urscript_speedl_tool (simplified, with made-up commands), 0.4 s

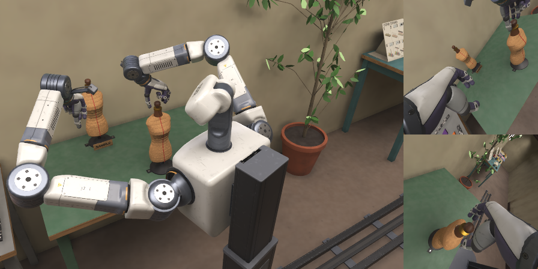R -183 745 1249, 0 100 0, 78 0 63, 57, tips 14 11 124, 24 83 125, 6 82 125, -10 40 61, -21 40 55. L -430 686 1020, 0 100 0, 10 0 -100, 41, tips 15 -19 124, 24 -75 126, 7 -75 125, -10 -41 66, -21 -39 60. Base. Camera 1889, 1 59 81, 100 -1 0

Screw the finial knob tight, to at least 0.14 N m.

right: speedl(in_tool([0.000, 0.000, -0.011, 0.00, 0.00, 0.00]), a=5)
right: rq_move(105)
right: set_thumb([0.000, 0.003, -0.001])
right: set_index([0.000, 0.000, 0.000])
right: set_middle([0.000, 0.000, 0.000])
right: set_ring([0.000, -0.001, 0.008])
right: set_little([-0.002, 0.000, 0.007])
left: speedl(in_tool([0.000, 0.000, 0.000, 0.00, 0.00, 0.00]), a=5)
left: rq_move(145)
left: set_thumb([0.000, 0.000, 0.000])
left: set_index([0.000, 0.000, 0.000])
left: set_middle([0.000, 0.000, 0.000])
left: set_ring([0.000, 0.000, 0.000])
left: set_little([0.000, 0.000, 0.000])
set_base([0.000, 0.000, 0.000])
